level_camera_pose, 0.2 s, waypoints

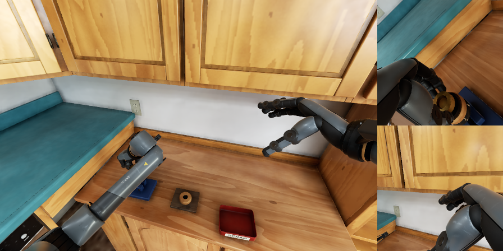R 177 208 304, -65 64 42, 20 -38 90, 96, tips 17 -13 122, 29 106 123, 6 107 125, -18 107 121. L -247 562 507, 0 100 1, 90 0 -45, 33, tips 16 -21 124, 26 -71 125, 6 -70 125, -14 -43 56. Base. Camera 721, 0 56 83, 100 0 0
R544552326435564542520462590096t500500500i500500500m500500500r500500500 L438640377500600501590500455033t500500500i500500500m500500500r500500500 B500500500

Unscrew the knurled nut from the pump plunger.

L438640376500600500570500429037t500502500i500498500m500497500
